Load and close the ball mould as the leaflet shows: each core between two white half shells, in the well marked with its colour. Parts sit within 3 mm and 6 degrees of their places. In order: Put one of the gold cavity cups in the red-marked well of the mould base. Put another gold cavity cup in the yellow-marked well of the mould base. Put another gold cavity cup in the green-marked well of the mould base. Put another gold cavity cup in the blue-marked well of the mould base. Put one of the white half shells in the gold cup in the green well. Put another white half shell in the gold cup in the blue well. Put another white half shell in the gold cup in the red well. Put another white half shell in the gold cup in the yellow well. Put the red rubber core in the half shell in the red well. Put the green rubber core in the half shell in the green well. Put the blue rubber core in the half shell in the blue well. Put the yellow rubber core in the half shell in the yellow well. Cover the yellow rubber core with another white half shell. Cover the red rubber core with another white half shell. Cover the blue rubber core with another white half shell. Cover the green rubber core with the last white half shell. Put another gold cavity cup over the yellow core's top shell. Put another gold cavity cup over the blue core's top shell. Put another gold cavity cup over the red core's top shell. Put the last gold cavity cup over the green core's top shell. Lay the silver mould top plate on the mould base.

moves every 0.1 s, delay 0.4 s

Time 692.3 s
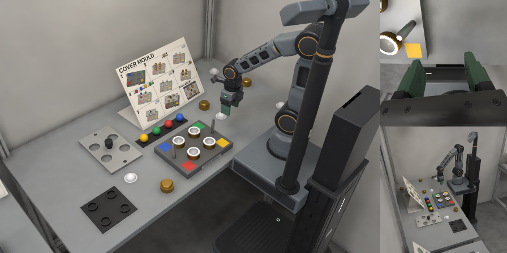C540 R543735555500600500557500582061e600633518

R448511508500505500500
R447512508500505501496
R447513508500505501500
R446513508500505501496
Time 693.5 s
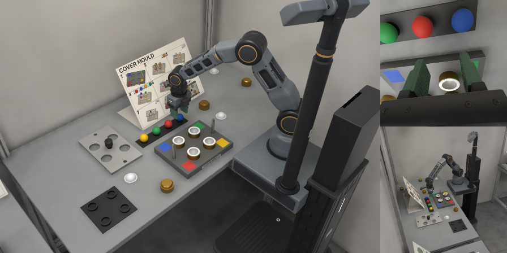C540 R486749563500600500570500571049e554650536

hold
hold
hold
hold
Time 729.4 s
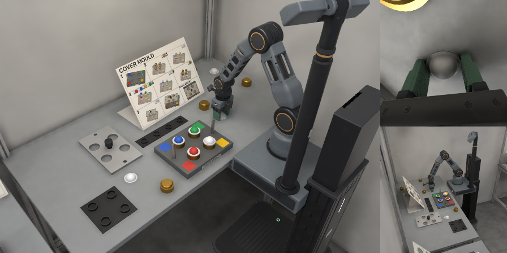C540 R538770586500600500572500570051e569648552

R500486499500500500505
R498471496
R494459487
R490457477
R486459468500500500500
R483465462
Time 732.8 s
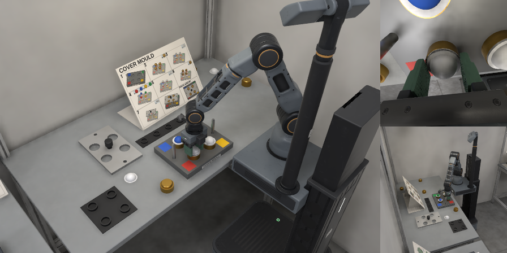C540 R506756513501600500572500569049e562643516

hold
R500484500
R498467499
R488457495
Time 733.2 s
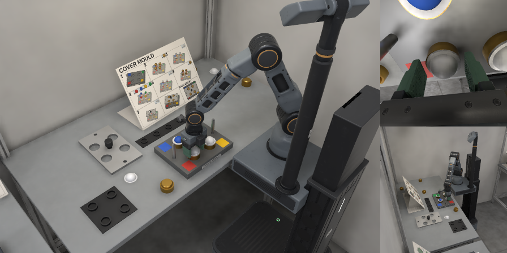C540 R505756513501600500572500569061e562643516

R475458490
R460471485
R451486481500500500500
R447499480
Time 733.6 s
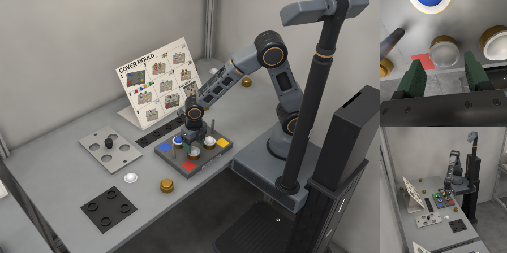C540 R505747512501600500572500569061e566641516

R446506479
R446512479
R447516479
R448520480
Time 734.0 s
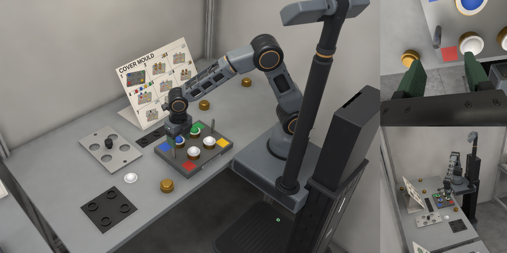C540 R488737505501600500572500569061e562643514

R450524481
R452529482
R455532483500499502500
R467531488
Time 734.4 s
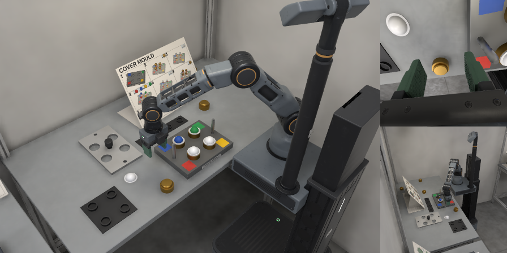C540 R466742497501600500572499569061e545656510

R480528492
R491517496
hold
hold
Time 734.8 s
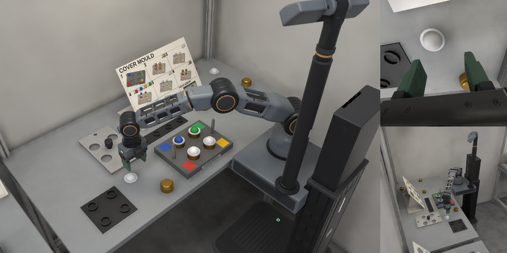C540 R447753489500600500571500570061e529679505

R500500501
R499502501
R499513501499501500500
R500523501499501499500
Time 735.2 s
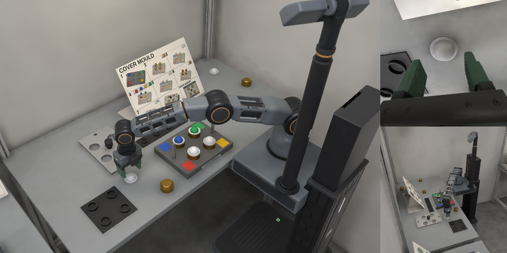C540 R443759488500600500571500570061e525691504

R500526501
R500520500500500500496
R500512500
R500507500500500500496
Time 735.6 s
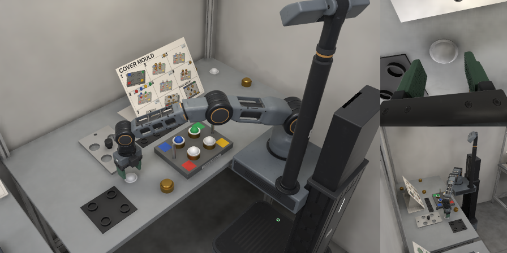C540 R443763488500600499572501569061e525692504

hold
hold
R500501499500500500496
hold
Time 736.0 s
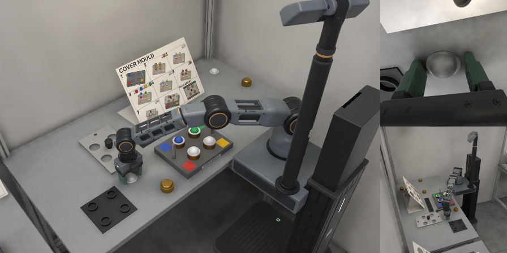C540 R443770488500600499572500569061e523697504

R500501499500500501496
hold
R500501499499500500496
hold
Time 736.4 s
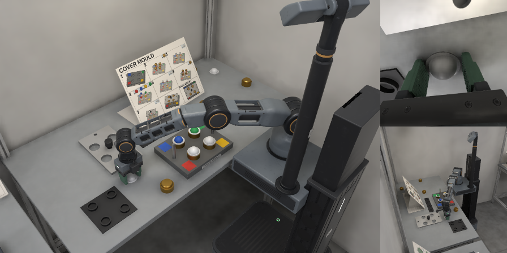C540 R443770488501600500572500569054e523698504

R499501499500500500496
R499501500500500500505
R500501500
hold
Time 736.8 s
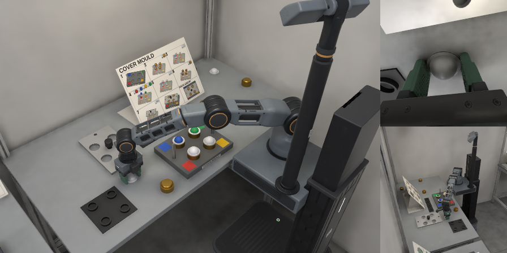C540 R443770488500600500572500569050e523697504

hold
R503487503500500500505
R508473507
R518465517
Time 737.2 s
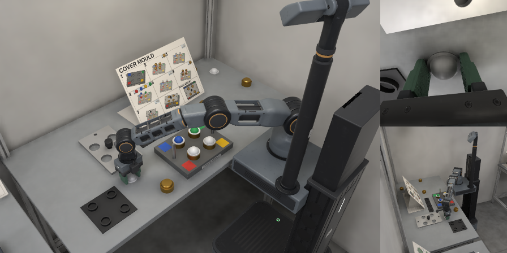C540 R443770488500600500572500569049e523698504

R530470526
R537475532
R539479534
R541482536
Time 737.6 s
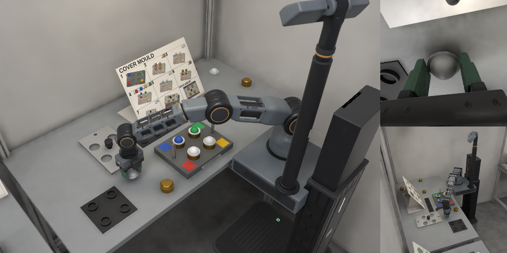C540 R445763490500600500572500569049e525691504

R541485536
R541487536
R540488536
R541491537
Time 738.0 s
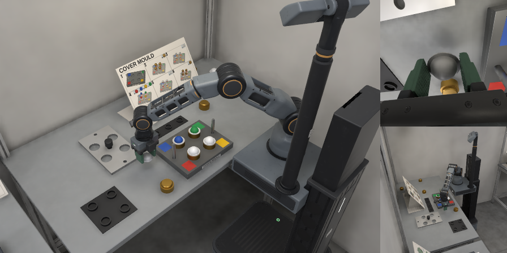C540 R460753503500600499572501570048e535668511

R540494536
R532500529
R523504521
R512504511
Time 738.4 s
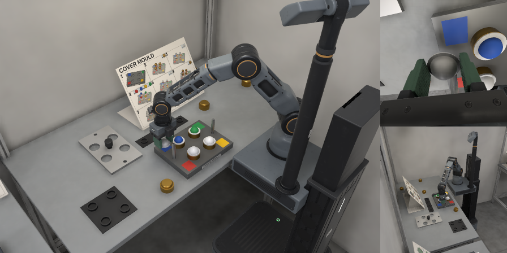C540 R477748518500600499572501569048e547653517

hold
hold
hold
R500509500
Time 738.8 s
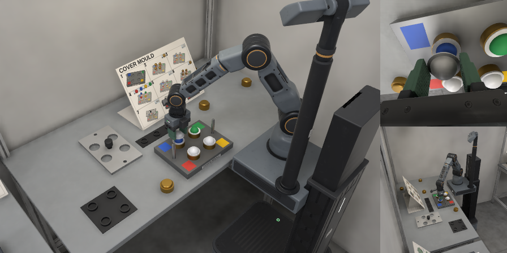C540 R489748529500600499572500569048e556646522

R500518500
R500519500
R500514501
R500509501
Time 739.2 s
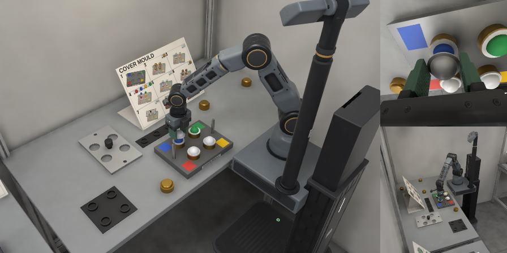C540 R489748529500600500572500569048e556646522

R500506500500499500513
hold
hold
hold
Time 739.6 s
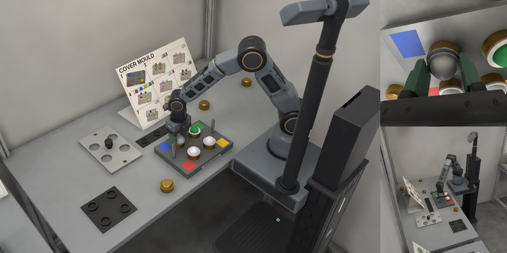C540 R489755529500600500572500570048e553649523

hold
hold
hold
hold
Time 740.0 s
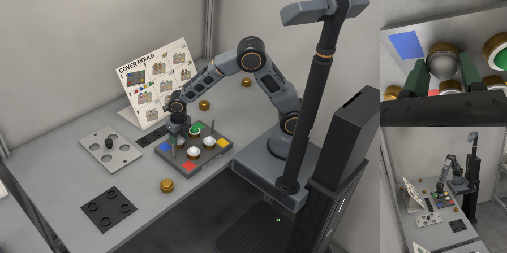C540 R489756529500600500571500570054e552649523

R500483501501501501500
R501468505502501502500
R507465521503502502500
R513473540503502503500
R516483552503502503500
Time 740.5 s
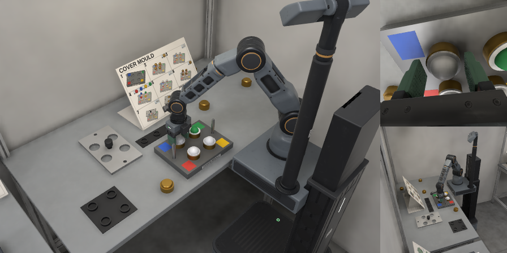C540 R489756529500600500571500570061e552649523

R517489555504503503500
R517494555505503503500
R517496556505503504500
R517498557505503504500
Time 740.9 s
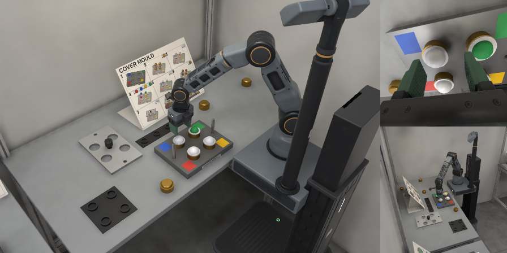C540 R492744538497600503573500568061e561644525

R517499558505503504500
R517501557506502503500
R517501557506503503500
R517502557506503504500
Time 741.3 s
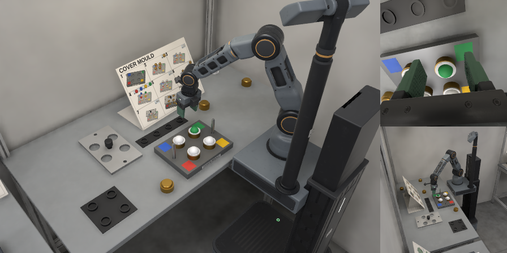C540 R498741560492599509576501565061e567641531

R517503557506503504500
R518503558506503504500
R517503558506503504500
R517504557506503504500
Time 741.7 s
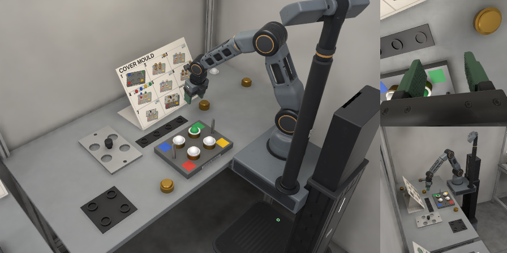C540 R505740584487598516578500563061e569642538

R517505556505503503500
R517506557505503503500
R517506558506503503500
R518507558506503504500
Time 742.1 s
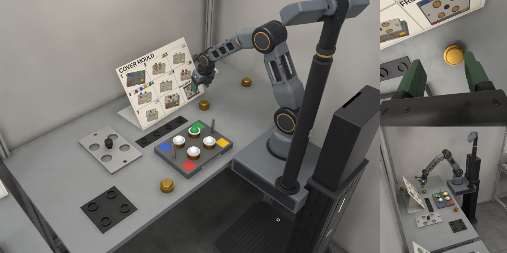C540 R512741608482595524581501559061e571645547

R517507556506503504500
R517508557506503503500
R517509556506503503500
R517510555505503503500
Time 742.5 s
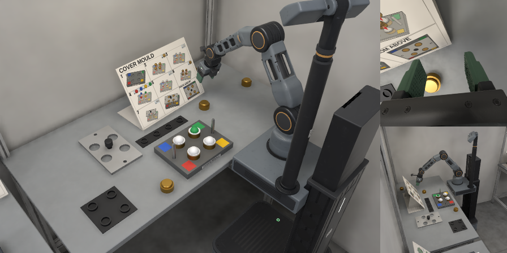C540 R519744632479593531583500556061e571651558

R517511555505503503500
R517513555505503503500
R516516552505502502500
R512518541504502502500
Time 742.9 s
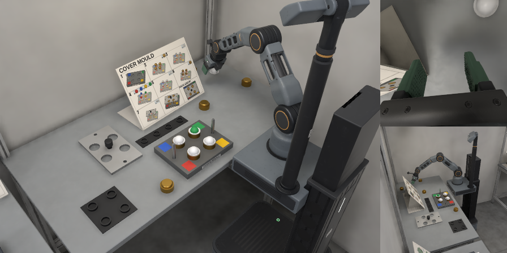C540 R526747655475589539585500553061e572660570

R508518528503501501500
R504511514
R501505505
hold
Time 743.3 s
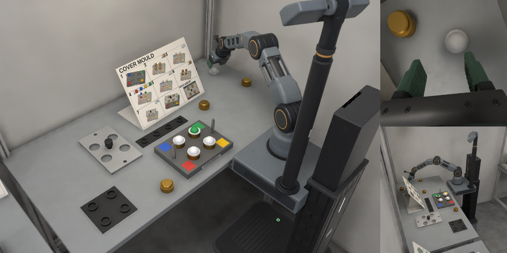C540 R533752678474585545587500549061e574675583

hold
hold
hold
R499500500
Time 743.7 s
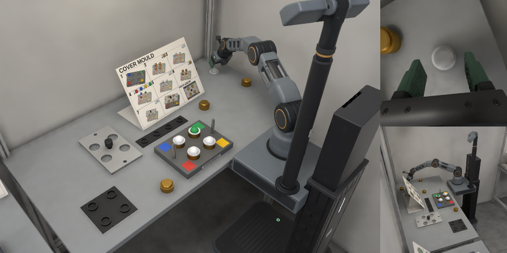C540 R535757685473584548587500549061e575683587

R499500500
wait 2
R497509501
R495518504
R494521507
R495517508
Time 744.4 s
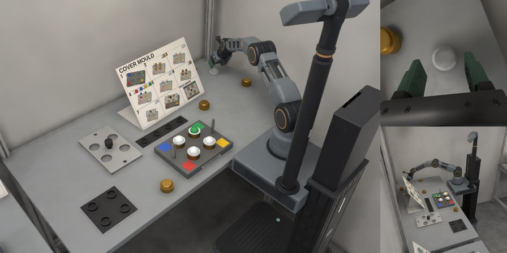C540 R535757685473584548587500549061e575684587

R495514508500500501500
R496512507500500501496
R498508505
R499504502500500500496
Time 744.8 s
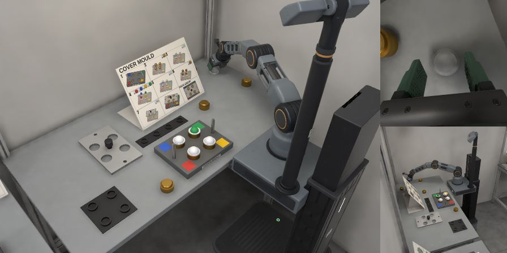C540 R533763687473584548587500549061e574689589

R500501501
R500501500500500500496
hold
R500501500500500500496
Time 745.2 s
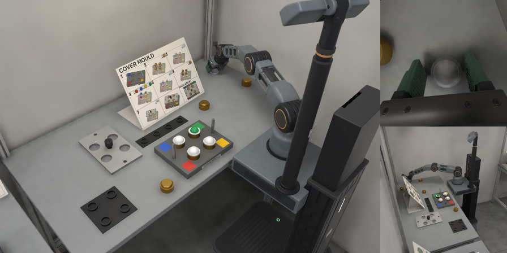C540 R531768690473584547587501549061e573698591

hold
hold
R499501500500500500496
hold
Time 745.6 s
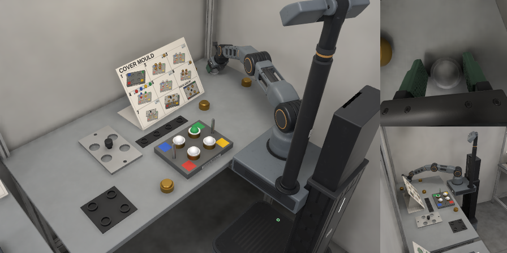C540 R531768690473584548587501549057e573698591

R500501500500500500496
hold
R500501500500500500496
R499493498500500500505
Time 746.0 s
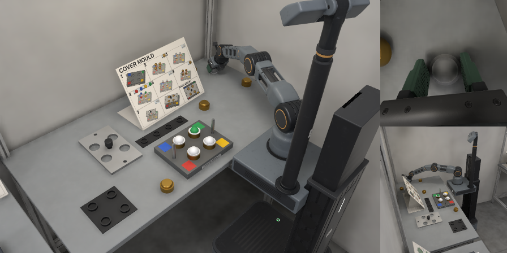C540 R531768690473584548587500549050e573698591

R498479494
R496468484
R493468467
R491474454
R489480448499500500500
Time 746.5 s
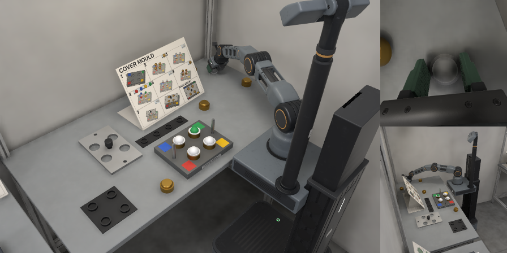C540 R531767689473584548587500549049e573697590

R489484448
R489487447
R489488446
R488489446
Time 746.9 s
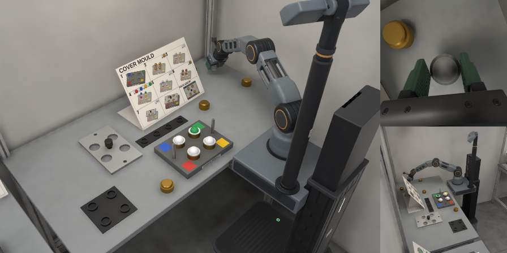C540 R529755677473583549587500549048e572676583

R488490446
R488492446
R488493445
R488493446
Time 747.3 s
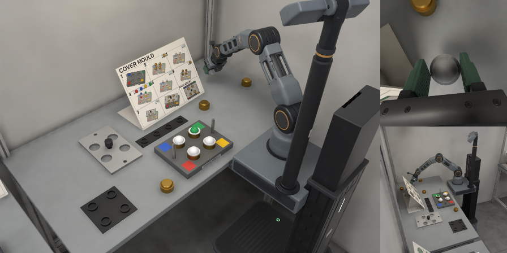C540 R525749655473583548588500548048e572659569

R488494446
R488495445
R488496445
R488496445
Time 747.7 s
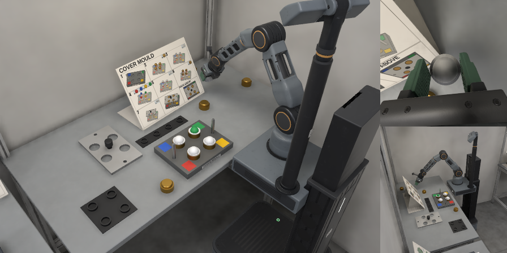C540 R520745633473583548587500548048e572649556

R487497445
R487498445
R488498445499500500500
R488499446
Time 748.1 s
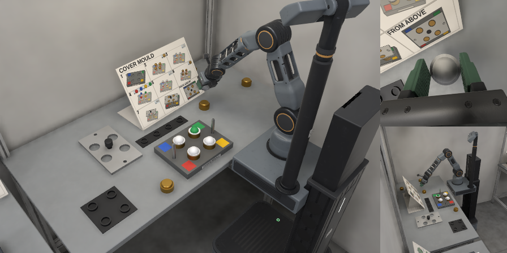C540 R516742610473583548587500548048e574642543

R488500446
R487501446
R488503445
R488506445
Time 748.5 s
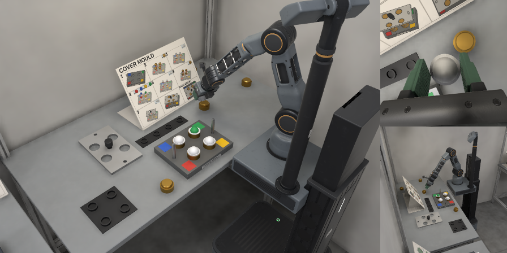C540 R512741587473584548587500548048e576638532

R489509452
R491512464
R494512479
hold
